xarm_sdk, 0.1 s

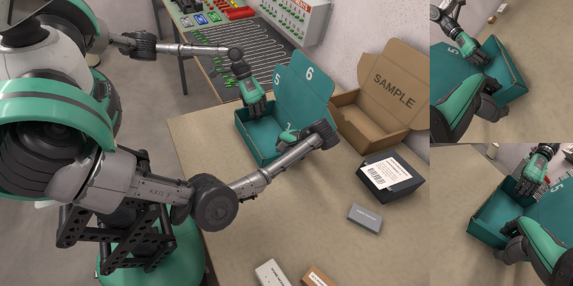R 551 -124 28, 0 -7 -100, 1 100 -7, 27, tips 15 26 124, 21 68 126, 4 69 126, -13 68 122, -27 70 109. L 530 104 42, 14 5 -99, -8 100 4, 26, tips 15 -27 124, 21 -68 125, 4 -67 125, -13 -68 121, -27 -70 109. Base. Camera 189 -517 693, 20 62 -76, 94 -34 -4
right.set_servo_cartesian([550.9, -123.6, 28.3, -175.9, -0.1, 179.2])
right.set_gripper_position(241)
right.move_thumb(15.1, 26.2, 124.4)
right.move_index(20.9, 67.8, 126.0)
right.move_middle(4.1, 69.0, 125.5)
right.move_ring(-12.6, 67.7, 121.5)
right.move_little(-27.3, 70.1, 109.3)
left.set_servo_cartesian([530.1, 103.9, 41.7, 177.5, 8.5, -175.7])
left.set_gripper_position(230)
left.move_thumb(14.9, -26.7, 124.0)
left.move_index(21.3, -67.8, 124.9)
left.move_middle(4.3, -67.5, 125.1)
left.move_ring(-12.7, -68.0, 121.4)
left.move_little(-27.3, -70.2, 109.2)
base.move(0.0, 0.0, 0.0)

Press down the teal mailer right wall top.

right.set_servo_cartesian([551.0, -124.0, 28.0, -175.9, -0.1, 179.1])
right.set_gripper_position(188)
right.move_thumb(15.2, 30.2, 123.4)
right.move_index(20.9, 62.8, 125.0)
right.move_middle(4.1, 68.0, 124.5)
right.move_ring(-12.6, 61.7, 121.5)
right.move_little(-27.2, 63.1, 109.3)
left.set_servo_cartesian([530.3, 103.9, 50.3, 177.5, 8.5, -175.7])
left.set_gripper_position(231)
left.move_thumb(14.7, -26.6, 123.9)
left.move_index(21.2, -67.8, 124.9)
left.move_middle(4.4, -67.6, 125.1)
left.move_ring(-12.7, -67.9, 121.4)
left.move_little(-27.4, -70.6, 109.2)
base.move(-0.1, 0.0, 0.0)
